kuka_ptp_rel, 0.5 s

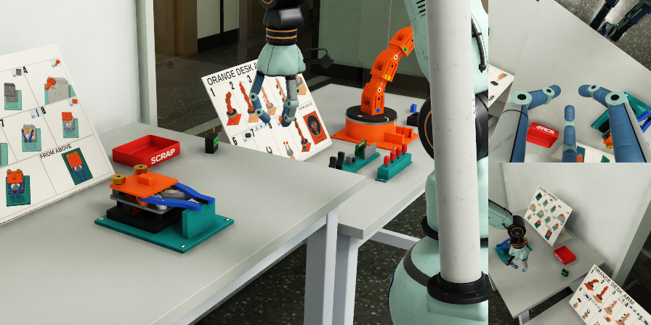R joints 19 10 112 4 50 -111, 390 -135 996, 0 0 -100, 0 100 0, 33, tips 0 -25 146, 21 12 146, -22 13 147. Torso joints 253. Base. Camera -356 1100 1443, 52 -78 -35, -83 -56 1

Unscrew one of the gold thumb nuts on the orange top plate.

PTP_REL {A1 0.20, A2 0.02, A3 -0.02, A4 0.12, A5 0.01, A6 -0.27}
GRIP(33.7)
SET_base({forward 54.1, left 75.6, turn_left 0.00})
